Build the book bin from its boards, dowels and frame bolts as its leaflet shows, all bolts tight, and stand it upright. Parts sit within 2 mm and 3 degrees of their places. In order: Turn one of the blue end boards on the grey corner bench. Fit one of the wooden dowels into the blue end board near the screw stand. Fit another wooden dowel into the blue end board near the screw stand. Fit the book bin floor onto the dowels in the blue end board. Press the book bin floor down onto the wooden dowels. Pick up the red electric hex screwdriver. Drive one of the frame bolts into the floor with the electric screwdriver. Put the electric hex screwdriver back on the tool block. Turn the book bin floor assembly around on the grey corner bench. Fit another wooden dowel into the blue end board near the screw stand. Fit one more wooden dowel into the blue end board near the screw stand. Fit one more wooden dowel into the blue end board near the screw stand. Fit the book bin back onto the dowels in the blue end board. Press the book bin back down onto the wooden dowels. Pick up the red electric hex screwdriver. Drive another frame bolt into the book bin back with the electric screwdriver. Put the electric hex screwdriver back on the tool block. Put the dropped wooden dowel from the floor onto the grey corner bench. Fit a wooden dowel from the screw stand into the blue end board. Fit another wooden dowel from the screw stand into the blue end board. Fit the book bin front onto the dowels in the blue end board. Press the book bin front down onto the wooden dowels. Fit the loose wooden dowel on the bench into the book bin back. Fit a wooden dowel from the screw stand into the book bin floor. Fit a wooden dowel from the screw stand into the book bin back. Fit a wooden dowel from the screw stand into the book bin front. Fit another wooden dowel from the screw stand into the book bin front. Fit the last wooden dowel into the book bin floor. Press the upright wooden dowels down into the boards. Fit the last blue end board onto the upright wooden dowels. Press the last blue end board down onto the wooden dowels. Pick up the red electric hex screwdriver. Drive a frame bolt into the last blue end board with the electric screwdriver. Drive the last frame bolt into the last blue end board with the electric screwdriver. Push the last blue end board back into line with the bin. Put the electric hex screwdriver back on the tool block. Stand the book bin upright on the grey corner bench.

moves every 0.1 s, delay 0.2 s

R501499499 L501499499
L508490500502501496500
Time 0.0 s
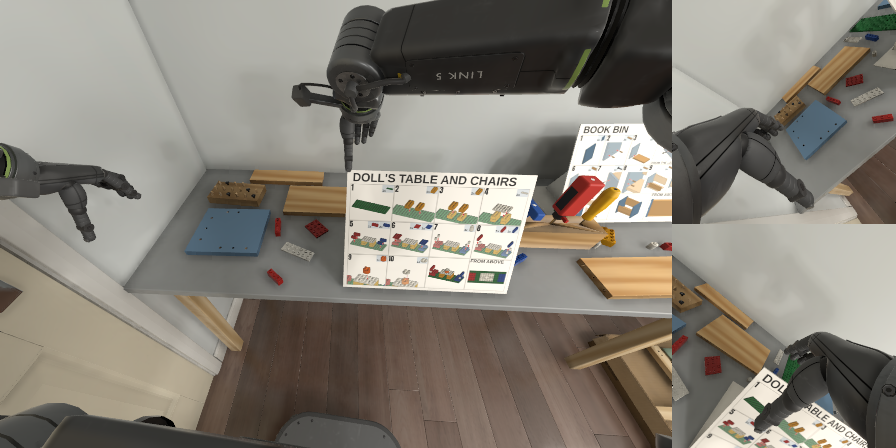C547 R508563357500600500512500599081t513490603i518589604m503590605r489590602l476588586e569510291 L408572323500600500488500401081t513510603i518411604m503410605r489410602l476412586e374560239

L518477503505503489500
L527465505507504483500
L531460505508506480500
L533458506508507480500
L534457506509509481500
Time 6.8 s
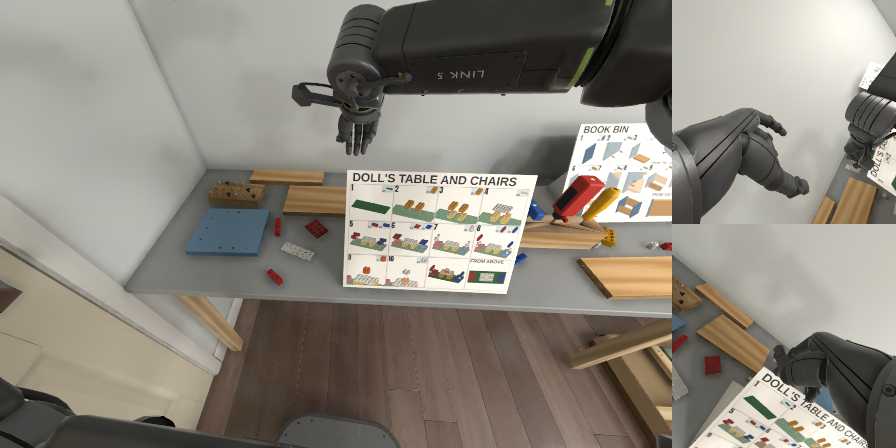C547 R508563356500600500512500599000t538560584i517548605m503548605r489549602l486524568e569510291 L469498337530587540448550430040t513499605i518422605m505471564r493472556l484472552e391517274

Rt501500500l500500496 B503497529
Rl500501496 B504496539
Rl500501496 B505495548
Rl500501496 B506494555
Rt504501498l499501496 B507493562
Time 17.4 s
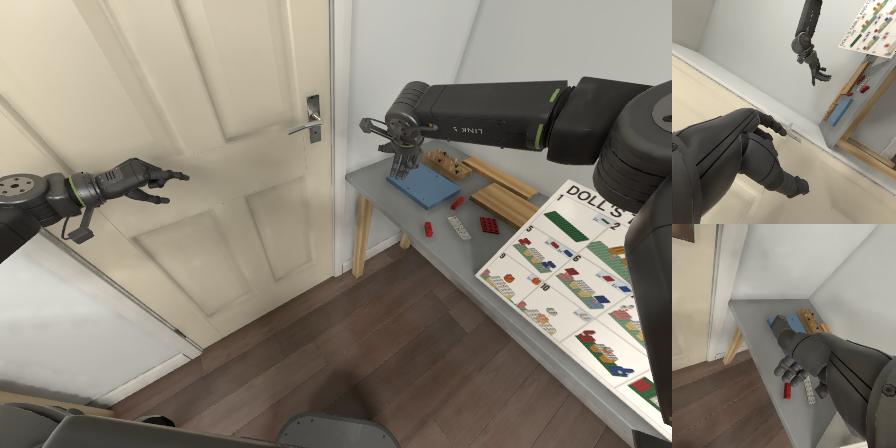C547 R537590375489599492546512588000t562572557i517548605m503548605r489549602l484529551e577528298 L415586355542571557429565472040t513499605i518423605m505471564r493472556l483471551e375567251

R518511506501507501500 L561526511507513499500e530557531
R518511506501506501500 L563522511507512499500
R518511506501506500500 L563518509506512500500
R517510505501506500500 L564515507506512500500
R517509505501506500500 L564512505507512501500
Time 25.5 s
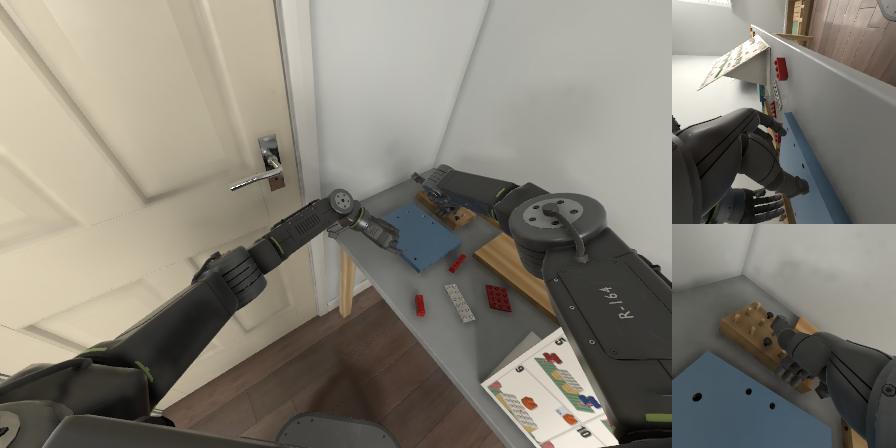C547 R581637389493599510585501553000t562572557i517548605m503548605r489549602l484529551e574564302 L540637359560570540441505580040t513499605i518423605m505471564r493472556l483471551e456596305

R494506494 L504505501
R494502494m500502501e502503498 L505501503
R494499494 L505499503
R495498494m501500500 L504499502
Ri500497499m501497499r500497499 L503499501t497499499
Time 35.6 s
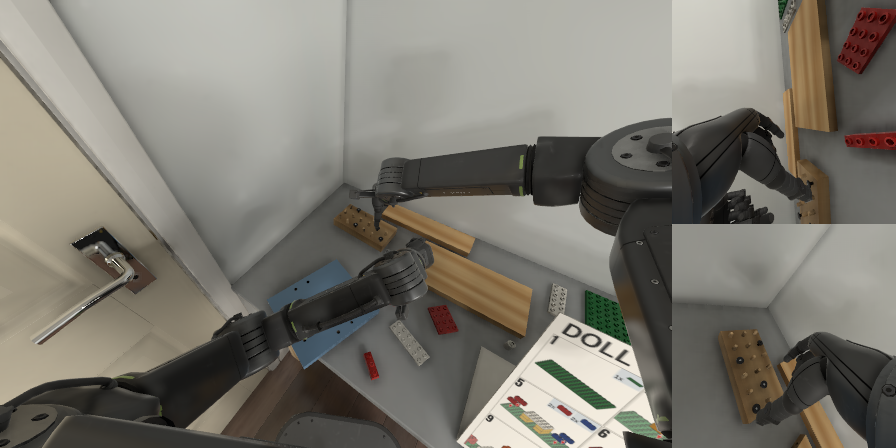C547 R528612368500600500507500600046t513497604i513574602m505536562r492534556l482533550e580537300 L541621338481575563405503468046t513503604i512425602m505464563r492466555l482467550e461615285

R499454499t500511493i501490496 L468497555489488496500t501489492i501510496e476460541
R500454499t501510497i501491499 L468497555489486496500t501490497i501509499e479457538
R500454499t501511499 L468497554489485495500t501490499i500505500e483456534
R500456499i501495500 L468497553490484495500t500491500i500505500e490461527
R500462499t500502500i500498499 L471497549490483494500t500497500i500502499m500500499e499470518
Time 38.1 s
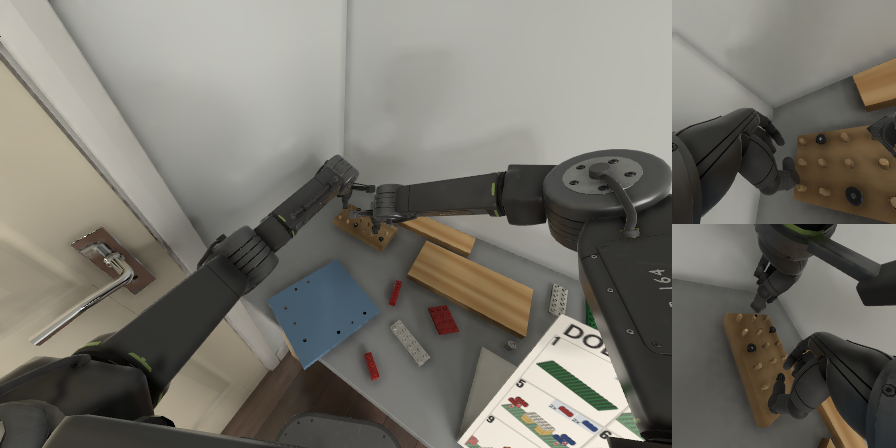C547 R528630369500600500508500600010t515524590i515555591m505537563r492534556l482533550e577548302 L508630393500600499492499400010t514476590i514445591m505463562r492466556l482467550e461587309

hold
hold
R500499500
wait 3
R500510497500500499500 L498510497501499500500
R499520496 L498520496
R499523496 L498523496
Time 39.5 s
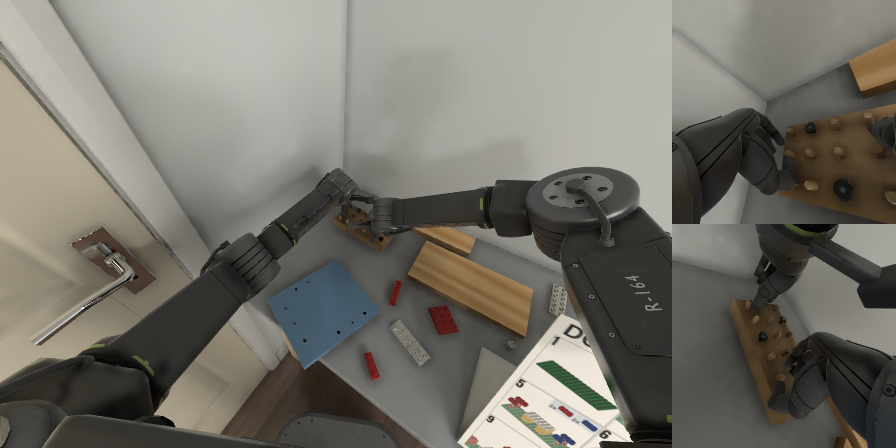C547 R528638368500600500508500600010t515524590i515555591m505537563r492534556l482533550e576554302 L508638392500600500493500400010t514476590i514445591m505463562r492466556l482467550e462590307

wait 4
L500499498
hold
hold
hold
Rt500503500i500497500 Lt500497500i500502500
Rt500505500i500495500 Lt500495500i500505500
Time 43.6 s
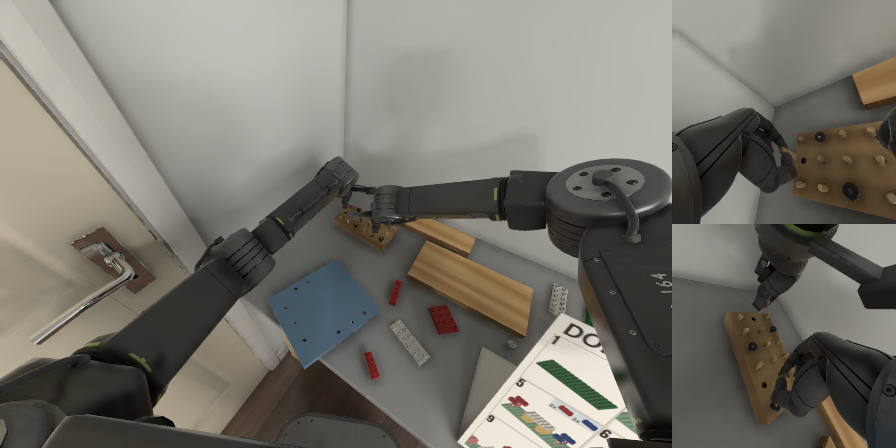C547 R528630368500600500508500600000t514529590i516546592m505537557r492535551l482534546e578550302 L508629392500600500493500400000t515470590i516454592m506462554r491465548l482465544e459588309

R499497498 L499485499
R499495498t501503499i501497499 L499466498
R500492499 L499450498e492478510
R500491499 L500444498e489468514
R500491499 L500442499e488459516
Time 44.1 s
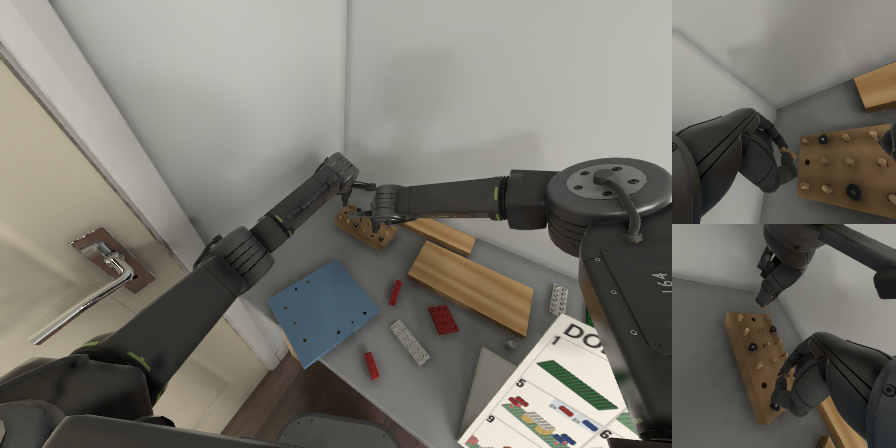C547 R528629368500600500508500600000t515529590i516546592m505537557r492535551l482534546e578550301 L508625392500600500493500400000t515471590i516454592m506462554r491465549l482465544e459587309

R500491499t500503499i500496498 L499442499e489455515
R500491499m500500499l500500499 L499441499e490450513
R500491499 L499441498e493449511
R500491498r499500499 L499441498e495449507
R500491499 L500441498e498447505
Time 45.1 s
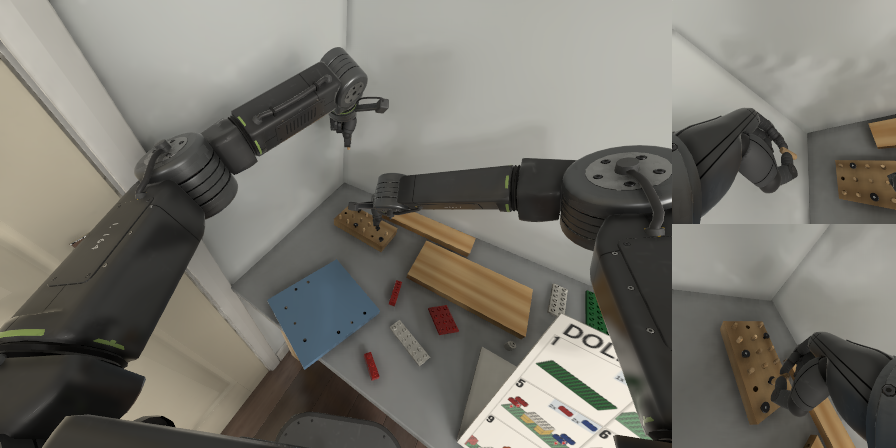C547 R528623368500600500508500600000t515529591i516546592m505537556r491535550l482534545e580545301 L508579392500600501493500400000t515471590i516454592m506462554r491465549l482465544e451548318

L499473499
hold
hold
hold
hold
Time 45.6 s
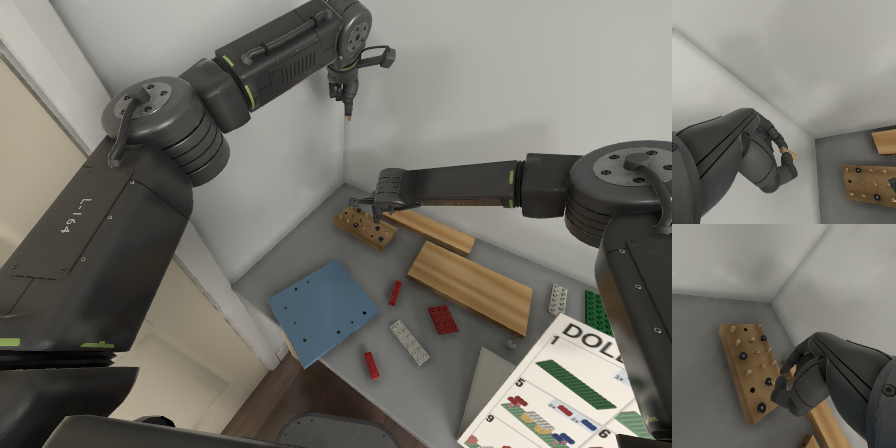C547 R528620368500600500508500600000t515530590i516546592m505537555r491535549l482534545e580544301 L508560392500600500493500400000t515471590i516454592m506462554r491465549l482465544e455534315

B496500500
B488502501
B476504502
L498497494 B465505503
B456506504
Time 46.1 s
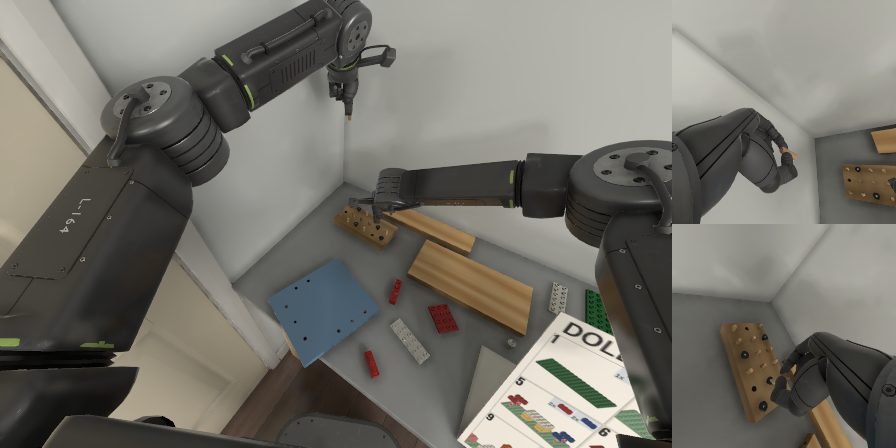C547 R528620367500600500508500600000t515530590i516546592m505537555r491535549l482534545e579544299 L508560392500600500493500400000t515471590i516454592m506462554r491465549l482465544e454534314

B448508504
B442509505
R499500499 B438509505
B435509505
B435510505
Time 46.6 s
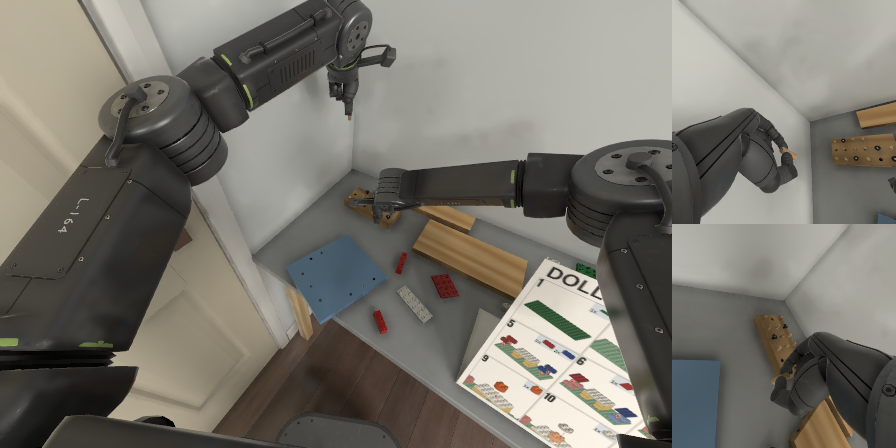C547 R528620368500600500508500600000t515530590i516546592m505537555r491535549l482534545e580544300 L508560392500600500493500400000t515471590i516454592m506462554r491465549l482465544e454534315

B437510506
B441509505
B447507504
B456506504
B465505503
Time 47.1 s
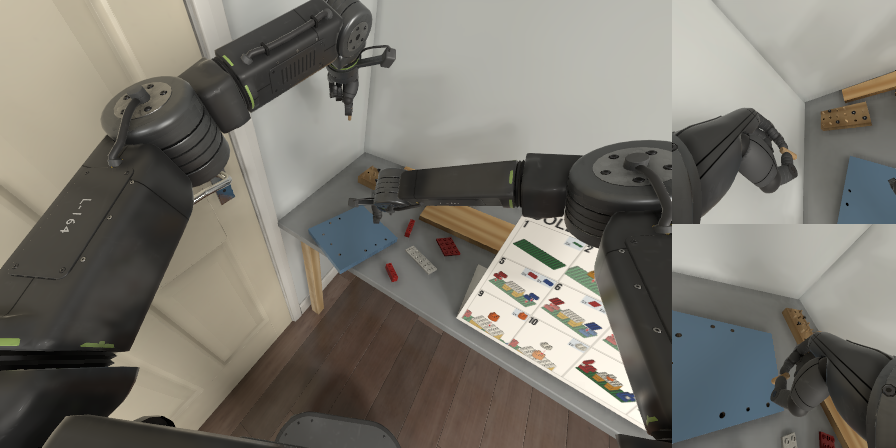C547 R528620368501600500508500600000t515530590i516546592m505537555r491535549l482534545e580544301 L508560392500600500493500400000t515471590i516454592m506462554r491465549l482465544e455534316

B475504502
B486502501
hold
hold
hold
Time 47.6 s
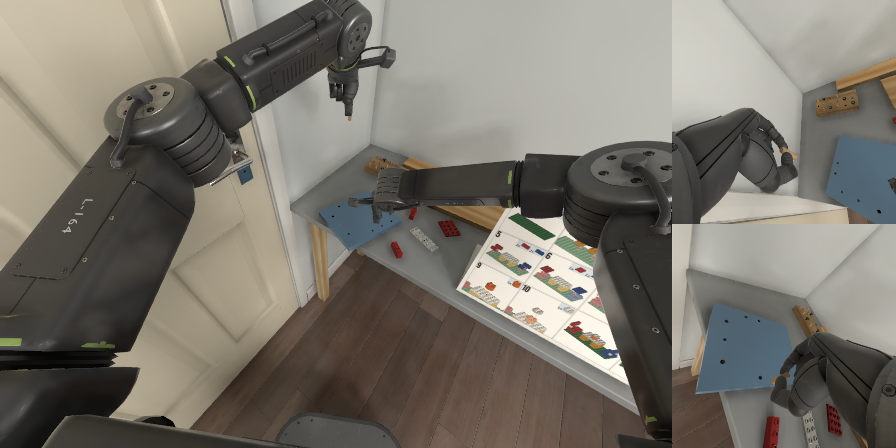C547 R528620369501600500508500600000t515530590i516546592m505537555r491535549l482534545e580544302 L508560393500600500493500400000t515471590i516454592m506462554r491465549l482465544e456534316

hold
hold
hold
hold
hold
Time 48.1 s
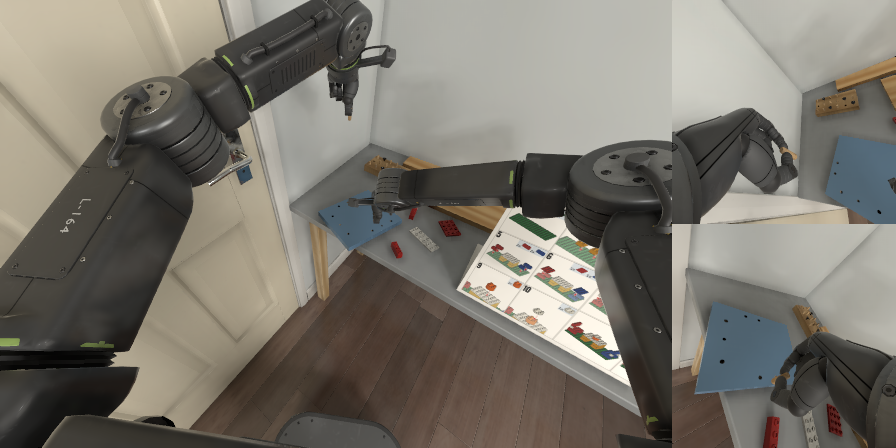C547 R528620368500600500508500600000t515530590i516546592m505537555r491535549l482534545e580544300 L508560392500600500493500400000t515471590i516454592m506462554r491465549l482465544e455534315

Rt500503499
Le502490497
Le502483495
Le504479493
Le506480492
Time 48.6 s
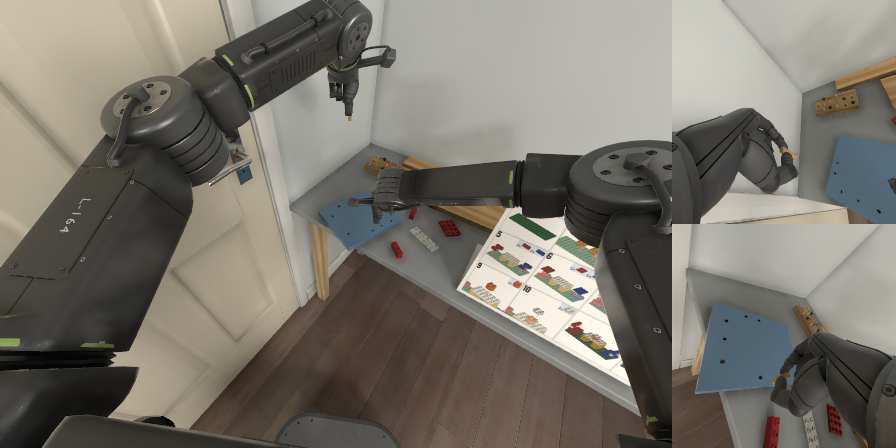C547 R528620368500600500508500600000t515530590i516546592m505537555r491535549l482534545e580544300 L508560392500600500493500400000t515471590i516454592m506462554r491465549l482465544e455533315

Le508480492
Le509482492
hold
hold
hold
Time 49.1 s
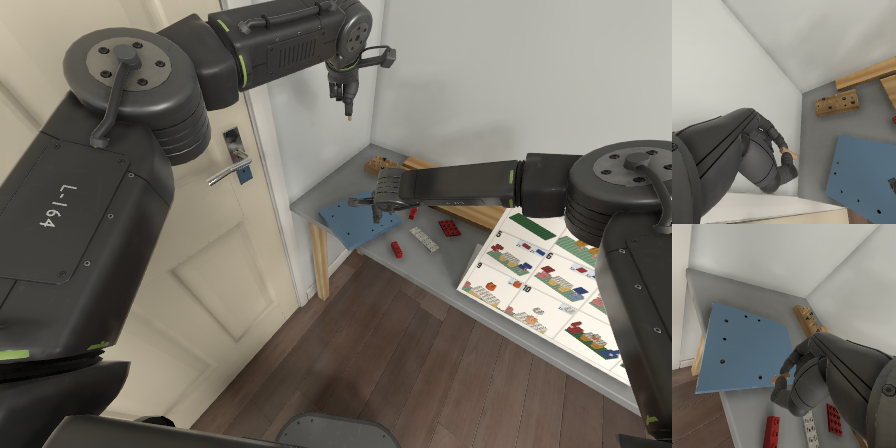C547 R528620368500600500508500600000t515530590i516546592m505537555r491535549l482534545e580544300 L508560392500600500493500400000t515471590i516454592m506462554r491465549l482465544e456523311

hold
R493500501500498500500 L497520498500505500500
R487501503500495500500 L494541498501509500500t499497499i501504498e481513507
R481501504500493500500 L491557498501512499500e476519509
R480502505500493500500 L490561498500513499500e477524509
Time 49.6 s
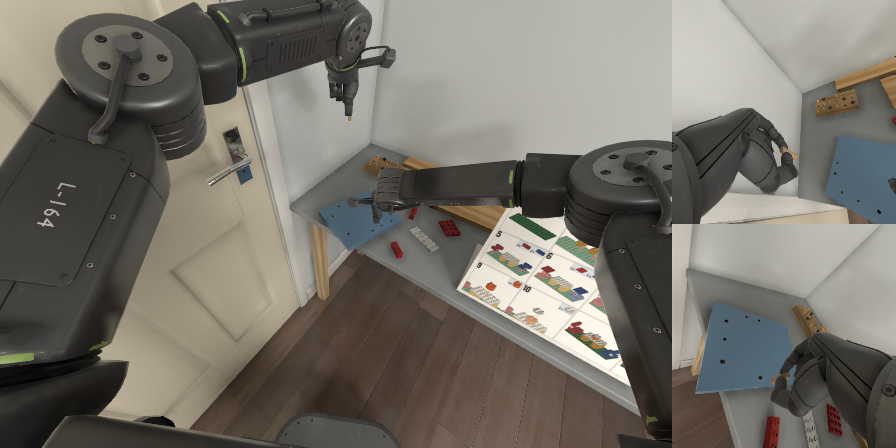C547 R527620368500600500507500600000t515530590i516546592m505537555r491535549l482534545e579544301 L508561392500600500491500400000t515471590i516454592m506462554r491465549l482465544e455522311

R481505504500494500500 L491561498500514498500e479528509
R484508503501494500500 L492560498500514498500e483531509
R486512503501495501500e491517504 L492561498501514499500e486533508
R488514502500495501500e493522503 L492561498501513499500e489536508
R489516502500496500500e492523503 L493561498501513499500e491538506
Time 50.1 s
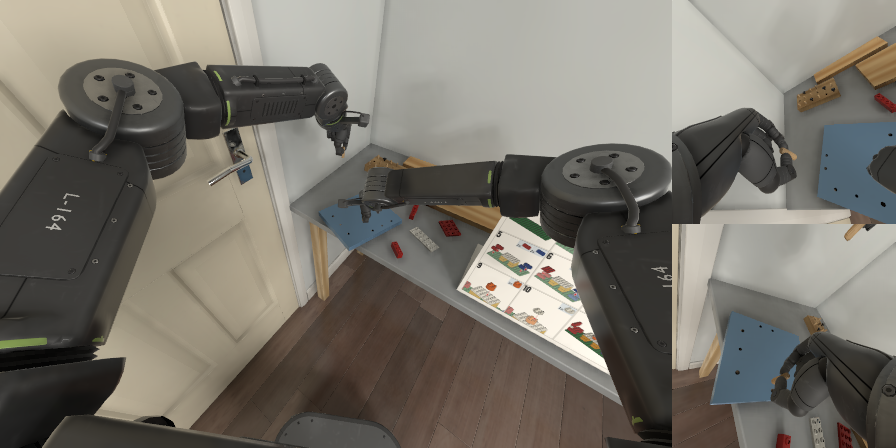C547 R520622370501600500498500600000t515530590i516546592m505537555r491535549l482534545e574546303 L504587392501600501472501404000t514471590i516454592m506462554r491465549l482465544e446532314

R489517502500496500500 L492561498500513499500e495541506
R490518502501496500500 L492561498500514499500e497544504
R490518502501496500500 L492561498501514499500
R490519501500496500500 L492561498501513498500
R491517502500497501500 L492557498501512499500
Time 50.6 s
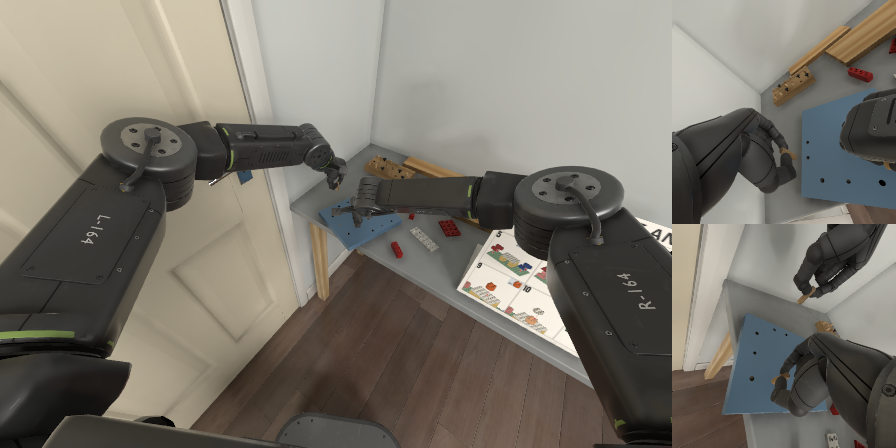C547 R515629372500600500491500600000t515529590i516546592m505537555r491535549l482534545e570554304 L501614392502600501453502412000t514471590i516454592m506462554r491465549l482465544e441547317

R493512501 L494540498501508499500
R497505500501499500500 L497520498
Lt502497499
hold
hold
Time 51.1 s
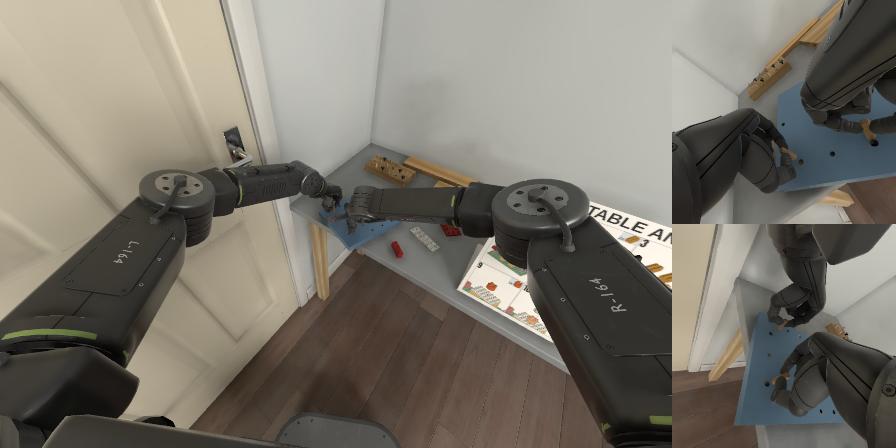C547 R511635373500600500487500599000t515529590i516546592m505537555r491535549l482534545e567559304 L499635392504600501440503420000t514471590i516454592m506462554r491465549l482465544e442564316

R499503498502500498500 L499503497499500501500
R498505497503500497500 L499506497
R498506497503500497500 L499507497499500501500
R499504498 L499505497
R500504498 L500503498
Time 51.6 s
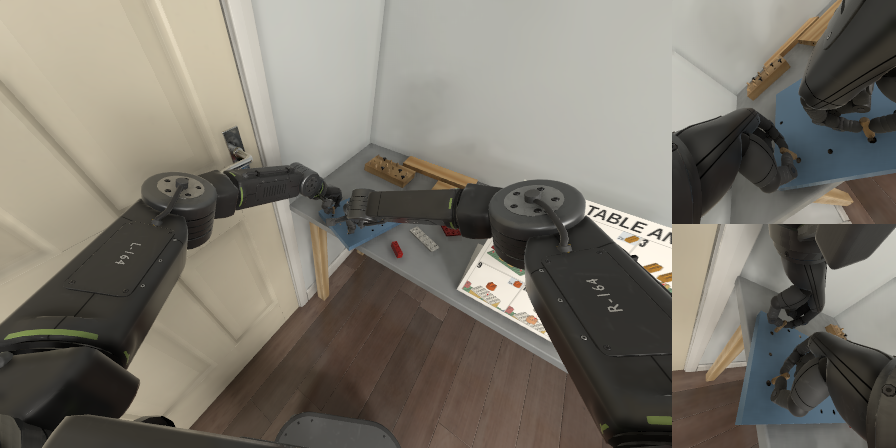C547 R511636373502600502486499599000t515529590i516546592m505537555r491535549l482534545e566560304 L498636391504600500440503420000t515471590i516454592m506462554r491465549l482465544e442565316

R501504498 L500503498
R501504499 L501503498
R501504499 L500504498
hold
L500501498
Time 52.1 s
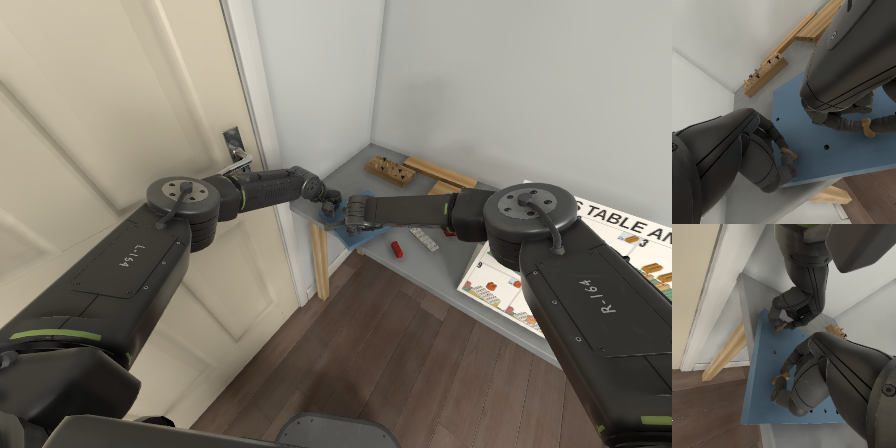C547 R511638372504600503486497599000t515529590i516546592m505537555r491535549l482534545e565561304 L498639391503600500440502420000t515471590i516454592m506462554r491465549l482465544e442567316

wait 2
R500501499t501509496i502491495 Lt501491496i501508495m500501501r500500501l501501501
R500502499t502517490i504484489 L500501498t502483490i503515489
R500504499t503523485i505479483l500501499 L500504498t504478485i505520484r500500499l501500500
R500507499m500501499r500500499 L500506498m500499499l500499499
R500509498m500501498r500501498 L500509498t504478485i505521483m500499498r500499498
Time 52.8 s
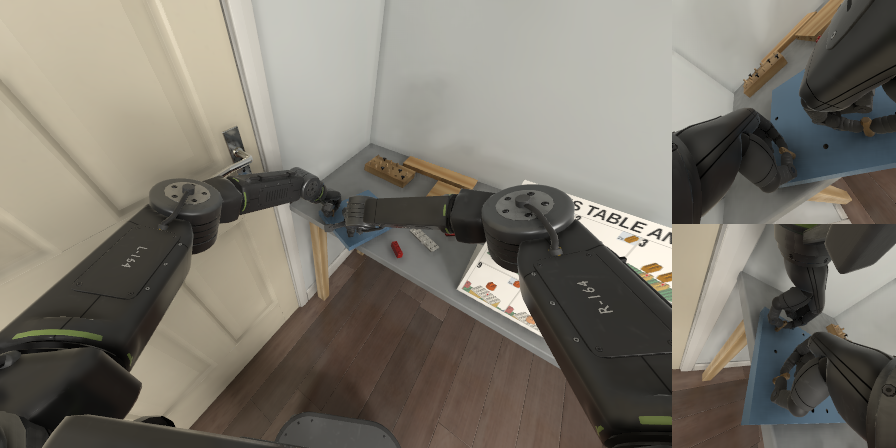C547 R511639373504600503486497599000t515529590i516545591m505537555r491535549l482534545e565561304 L498639392503600500440502420000t515470590i516454591m506463555r491465549l482466545e443568316

R500511498t503523484l500501499 L500510498l500499499
R500512499 L500512498
R500513499 L500513498
R500512499
hold
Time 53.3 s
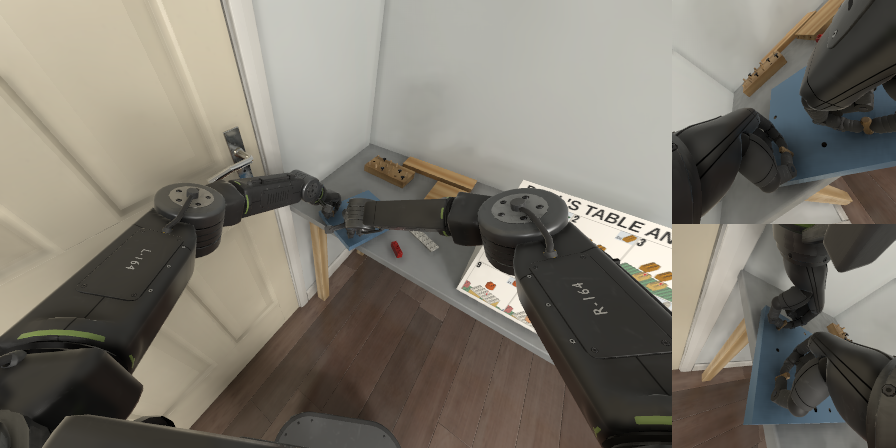C547 R511641374503600504487497599000t515530590i516546591m505538553r491536547l481535543e564563305 L498641392504600501440503420000t515470590i516454591m506462553r491464548l482465543e444570317

hold
hold
R500504499 L500505498
R501500498 L501500497
R502499495499497500500 L501499493500498501500e495486502
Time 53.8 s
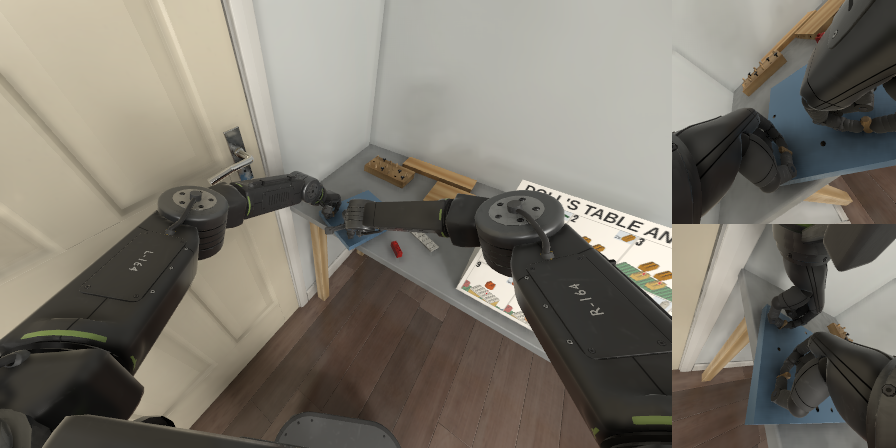C547 R511641374503600504487496599000t515530590i516546591m505538553r491536547l481535543e564564306 L498642393504600501440503420000t515470590i516454591m506462553r491464548l482465543e445571317

R504499490500494500500 L501499488500495501500
R506500486500492500500 L501499482500493501500
R507500485500492500500e518500496 L501500480500492500500
R507500486500492500500e518503496 L501500480499492500500e494487501
R507500487500492500500e518504495 L501500481499492500500e493492500
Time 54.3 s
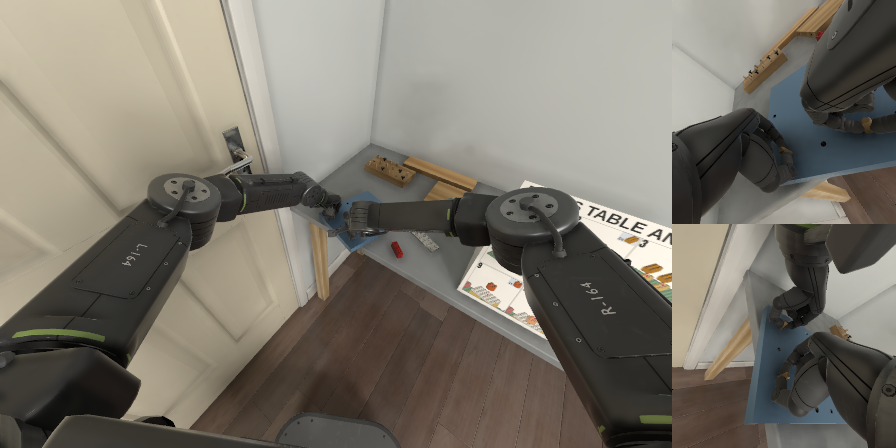C547 R512641370503600504481497598000t515530590i516546592m505538553r491536547l481535543e567562304 L498641389503600501444502417000t515470590i516454592m506462553r491464548l482465543e442565316

R507500487500492500500t504521485i505480483m500500499l501500499e517502496 L502500481499492500500e493496499
R507500487500492500500 L502500482500492500500e494498500
R507500487500491500500 L502501481500492500500e492503499
R507500488500491500500 L502500482500491500500e491506498
R507500488500492500500t503520487i505481485 L502500482500491500500t503480486i505519485m500500499r500500499l500500499e494505499
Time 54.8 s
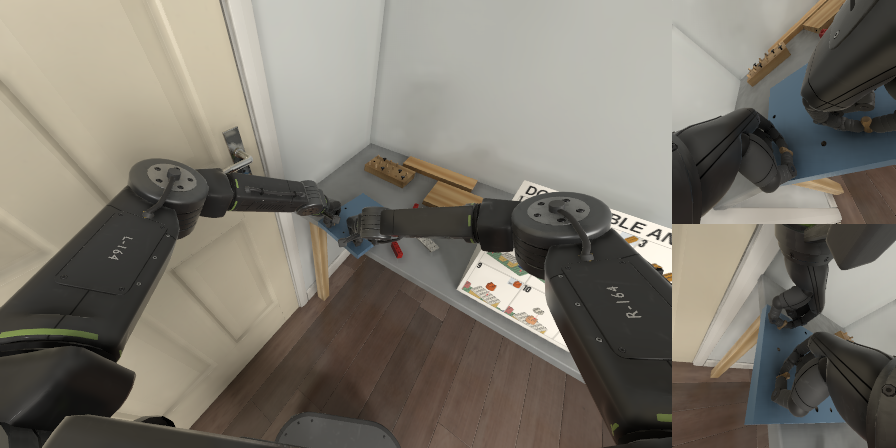C547 R515641365503600504469497595000t515530591i516546592m505538552r491536547l482535543e575562302 L499641382503600500454502411000t515470590i516454592m506462553r491464548l482465543e438560317

R507500488499492500500t503522485i505480483 L503500482500492500500t503478484i505521483
R507500488499492500500t503523484i505479482 L503501482500492500500
R506500489500492500500t503521485i505480483 L503500483500492500500
R504500492t503522485 L502500488
R502500496500497500500t503523484i505479482
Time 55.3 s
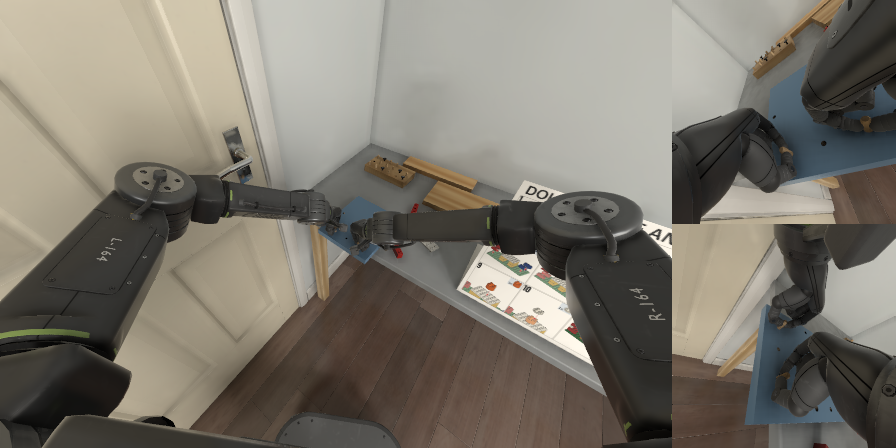C547 R518641360503600504457497590000t515530591i516546592m505538552r491536547l482535542e581561300 L499641374503600501466502406000t515469590i516454592m506462552r492464547l482465542e434561316

hold
hold
hold
R500497499t502513493i503488492 L501498499t502488493i503512492
R500493499t501500500i500499500 L501493499t501500500i500501500
R501479499t500499500i500501500 L500480499t500501500i500499500
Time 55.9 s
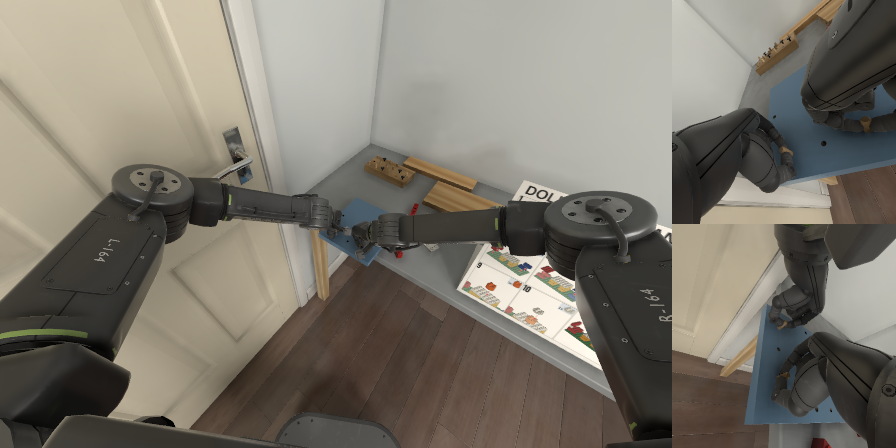C547 R519641358502600505453497588000t515530591i516546592m505538552r491536547l482535542e583560300 L500641372503600502471502404000t515469590i516454592m506462552r492464547l482465542e434561316

R503465499501500501500t500498500i500502500 L500468498t500502500i500498500
R511454497503500502500t500498499i500503499 L500469498t500502499i500498499
R519449495505501503500t500495500i499507500m500499503r500500501l500499501 L500479498t500506500i499493500m500501503r500500501l500501501
R526448494507501504500t500494500i499509500m500499505r500498505l500498504 L500488499t500506500i499492499m500501506r500502505l500502504e502490501
R530448493508502505500t500496500i499507500m500500506r500499503l500499503 L500492499i499493500m500501507r500501504l500501503e502492501
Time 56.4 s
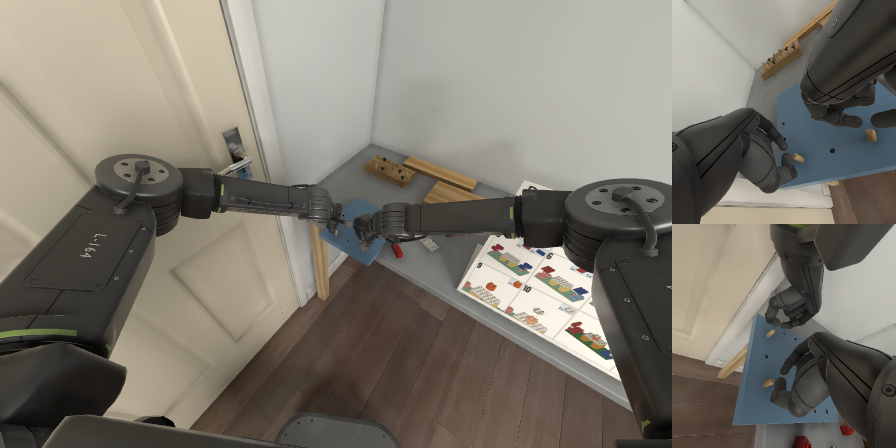C547 R520631358501600506453495588002t515528591i516547592m505538552r491536547l482535542e587553298 L500633372503600502471502404001t515471590i515453592m506462552r492464547l482465542e432556316

R531448493508501505500m500500505r500498505l501499505 L500492499t500502500m500501506r500501503l501501505e502494502
R531447492508501505500m500500505r500499504 L500492499i500499500m499500504r500502503
R531447493508501505500r500499504l500499503 L500491499r500502503l501501503
R531448493508501505500m500500503r500500502l500499502 L500491499m500499502l500501502
R532448493509502505500r500500501l500500501 L500492499r500500502l500500501
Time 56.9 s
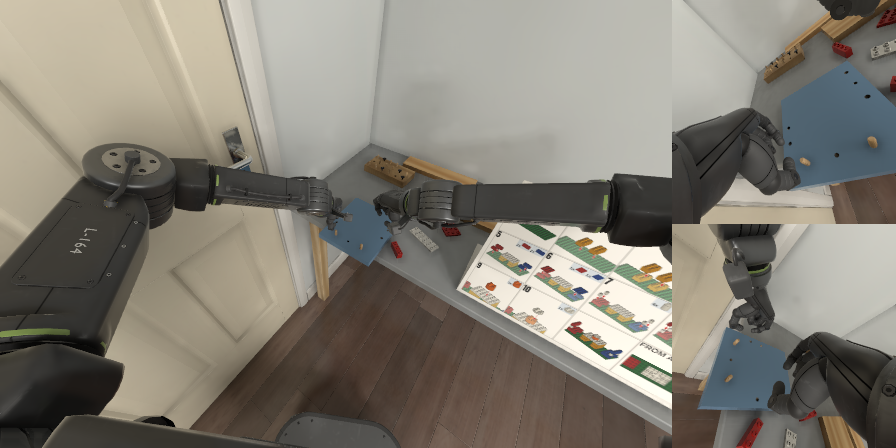C547 R532608357495598518456482588010t515523591i514556592m505537560r492534553l482533548e603543287 L500629372503600501470502404010t515477590i514444592m506464561r492466551l482467548e431553316

R532448493509502505500r500500501 L499492499l500500501
R531447493509501506500l500500501e523485464 L499492499
R530447493508501505500 L499492499r500499501
R530447493508501505500 L499492499
R530448493509502505500 L499492499
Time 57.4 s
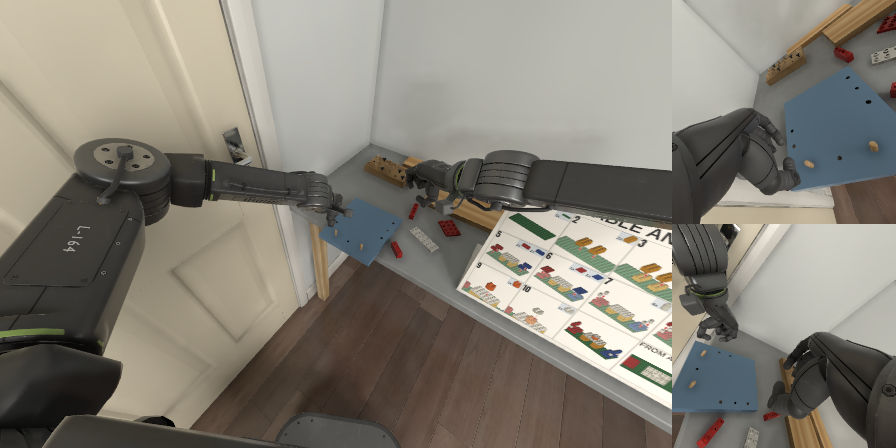C547 R544588355489595530459468586011t515523590i514556592m505537562r492534555l482533549e616537272 L500626372503600501470502405011t515477590i515444592m506463562r492467555l482467550e430551315

R531448493509502505500 L499492499
R529451493508501505500 L500492499
R520465495506501504500
R509482497503500502500 L499497499
hold
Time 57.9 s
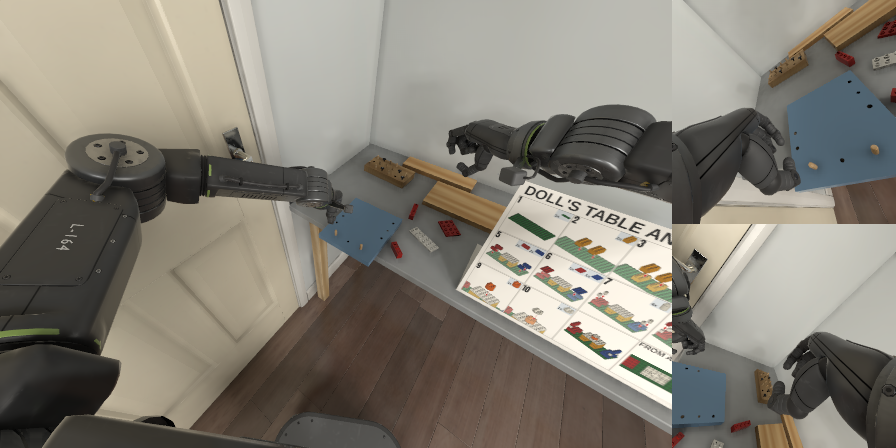C547 R559563352481588543465453581011t515523590i514556592m505537562r492534556l482533550e623534256 L500622372503600501470502404011t515477590i515444592m506463562r492466555l482467550e430550315

hold
hold
hold
hold
hold
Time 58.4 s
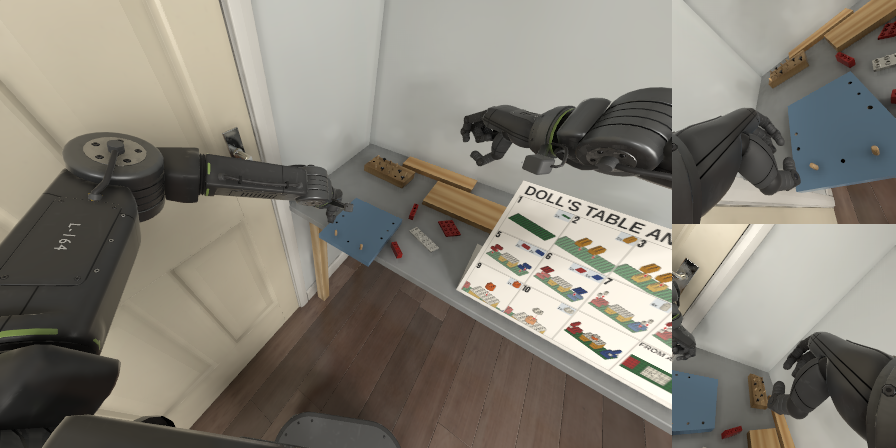C547 R561559352480587545466450580011t515523590i514556592m505537562r492534556l482533550e624534254 L500622372503600501470502404011t515477590i515444592m506463562r492466555l482467550e430549315

hold
R498500499
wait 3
Lt500500507i503507502m499507499r500505500l502504501
hold
Lt499500507i502505503m499506500r500505501
Lt499502504i500500503m500503502
Lt499503504i500498504
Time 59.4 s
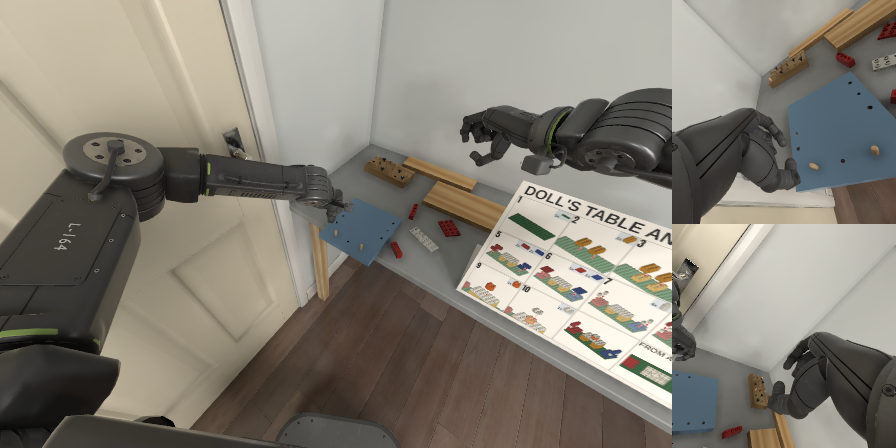C547 R561559352480587545466450580011t515523590i514556592m505537562r492534556l482533550e624534254 L500622372503600501470502404006t515477595i517449593m505468562r492470556l483470551e430549315

Lt499503504i500497504
Lt499503503i500496503
Lt499503502i500496503
Lt500503502i501495503
Lt500503502i500496503
Lt500503502i500496503
Lt500502501i500496503
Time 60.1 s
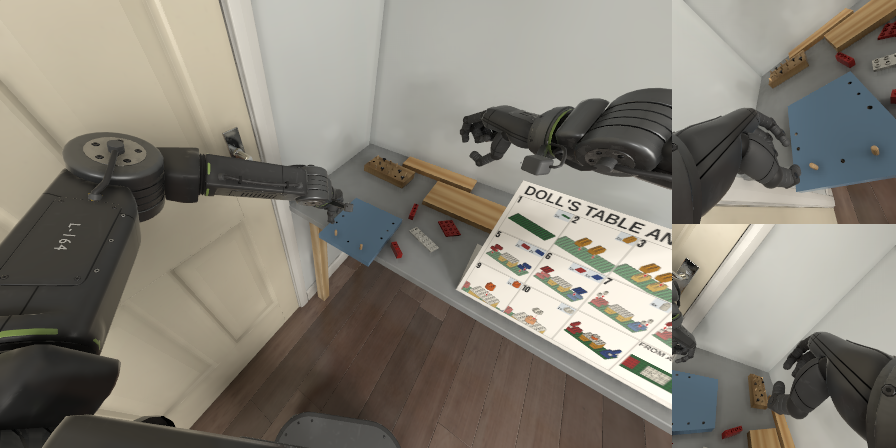C547 R561559352480587545466450580011t515523590i514556592m505537562r492534556l482533550e624534254 L500622372503600501470502404013t513483603i517444601m505471564r492472557l483471551e430549315

Li500496502
Li500496502
Li500497501
hold
L499500500
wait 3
B502499498
B508494491
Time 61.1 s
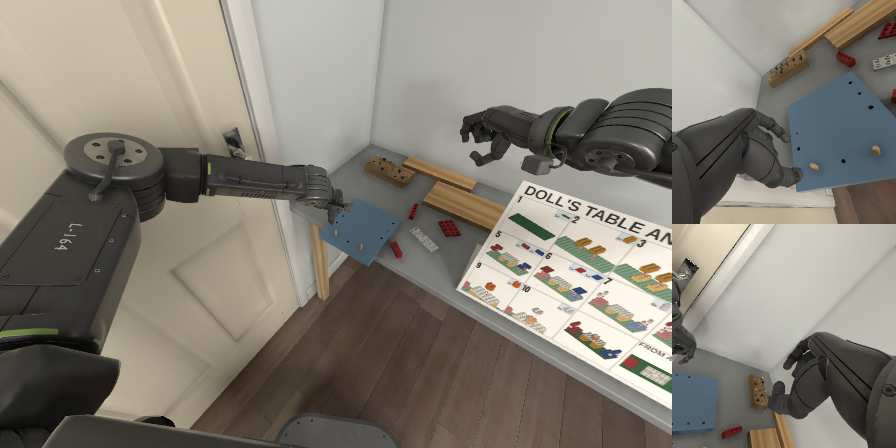C547 R561559352480587545466450580011t515523590i514556592m505537562r492534556l482533550e624534254 L500622372503600501470502404020t513486605i518436605m505471564r492472557l483471551e430549315

B517488482
R503501501 B527481473
B535475465
B541470458
B545466452
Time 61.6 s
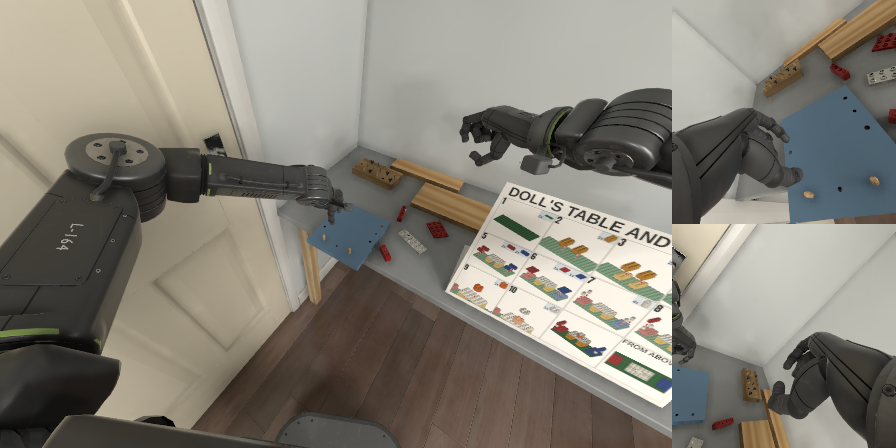C547 R561558353480587546466450580011t515523590i514556592m505537562r492534556l482533550e625534256 L500622373503600502470503405020t513486605i518436605m505471564r492472557l483471551e431550317

B549463448
B551462445
B552461444
B551462446
B548464449
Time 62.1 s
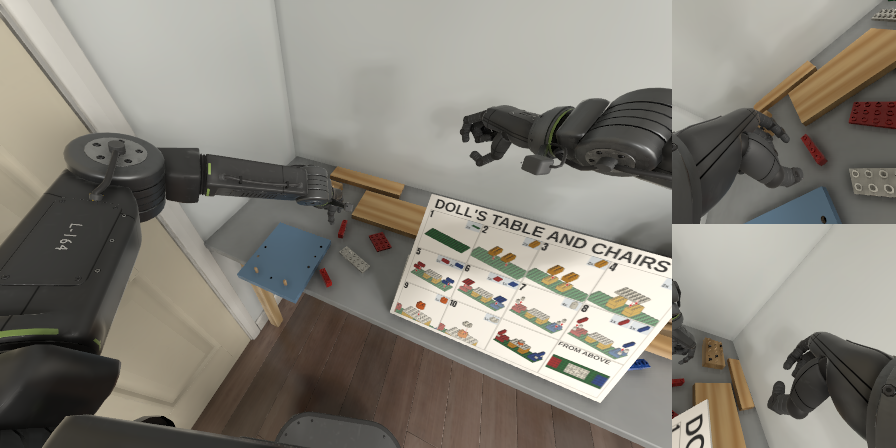C547 R561559352480587545466450580011t515523590i514556592m505537562r492534556l482533550e624534254 L500622372503600501470502404020t513486605i518436605m505471564r492472557l483471551e430549315

B544467454
B539472460
B532477467
B524483475
B515489484
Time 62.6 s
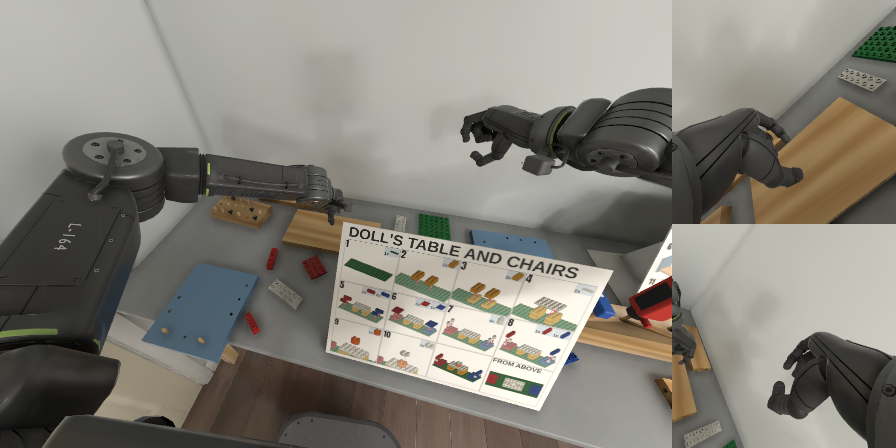C547 R561559351480587545466450580011t515523590i514556592m505537562r492534556l482533550e626534253 L500622372503600501470502404020t513486605i518436605m505471564r492472557l483471551e432549317

hold
hold
hold
hold
hold
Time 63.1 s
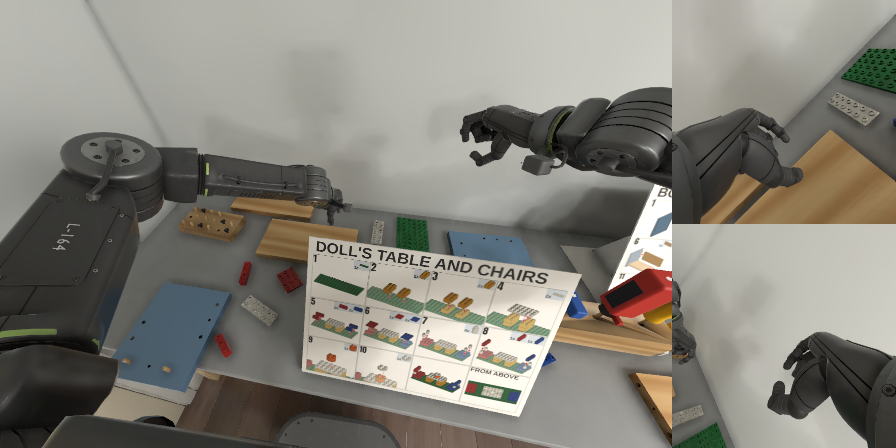C547 R561559351480587545466450580011t515523590i514556592m505537562r492534556l482533550e624534253 L499622372503600501470502404020t513486605i518436605m505471564r492472557l483471551e429549315

hold
hold
hold
R498505498 L489507515501496505500
R499511499 L480515533502492511500
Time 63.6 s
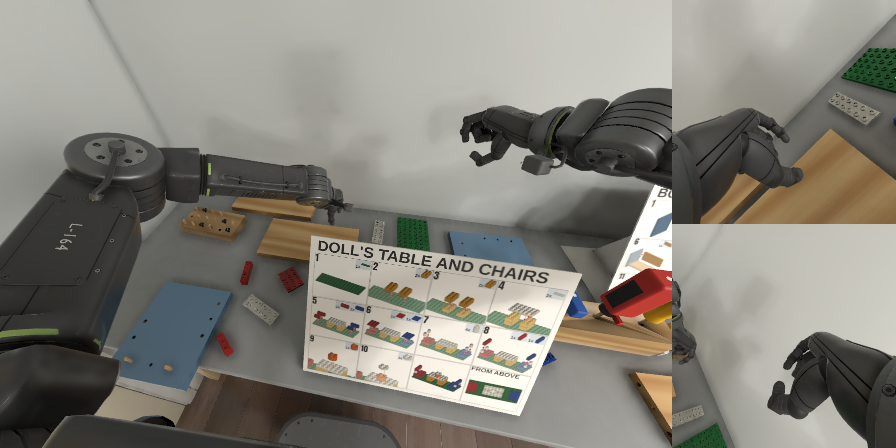C547 R561559352480587545466450580011t515523590i514556592m505537562r492534556l482533550e624534254 L500622372503600501470502404020t513486605i518436605m505471564r492472557l483471551e429549315

R499516500 L473521546503489515500
R500518500500501500500 L471521549504488516500
R499517499501501500500 L471521549505488516500
R499516498 L472519546505489516500
R499510498 L480513532504492511500
